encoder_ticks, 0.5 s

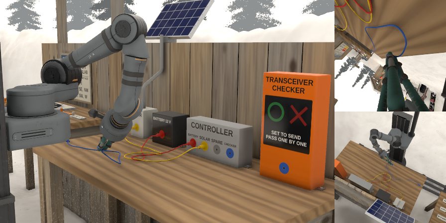R joints -29 89 53 137 32 52 -113, 355 94 78, 12 78 -62, -9 -61 -79, 9. Torso joints 793. Base. Camera -386 -1182 452, 63 76 -16, 77 -64 0
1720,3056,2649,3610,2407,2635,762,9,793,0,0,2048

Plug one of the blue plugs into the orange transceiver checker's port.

1718,3058,2648,3612,2408,2634,761,0,793,-1,-33,2047
